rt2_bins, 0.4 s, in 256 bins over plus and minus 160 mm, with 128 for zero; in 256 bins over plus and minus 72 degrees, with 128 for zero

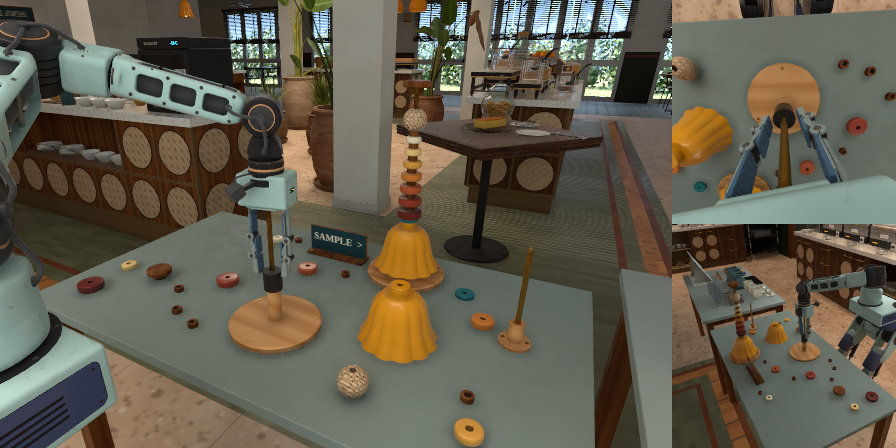R 482 -30 143, -1 0 -100, -21 98 1, 44. Base. Camera -106 -493 524, 81 44 -38, 48 -88 0

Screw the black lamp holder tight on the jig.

0 128 129 124 127 128 157 155 128 128 128
